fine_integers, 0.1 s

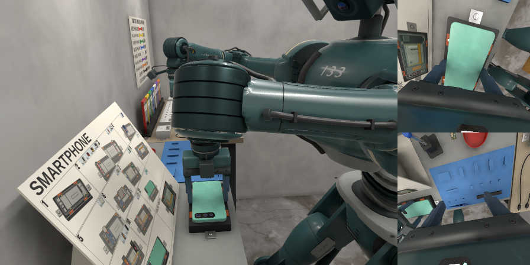R 428 -282 995, 0 0 -100, -1 -100 0, 90. L 358 -23 857, 0 0 -100, -100 0 0, 78. Base. Camera 368 562 1248, 1 -94 -35, -100 1 -5
42828,-28241,99474,-31386,81,-26,9028,35786,-2328,85719,-22191,22208,44,7773,0,0,0

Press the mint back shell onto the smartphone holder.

42826,-28250,99454,-31385,80,-25,9028,35803,-2317,85695,-22195,22211,34,6783,-3,3,0
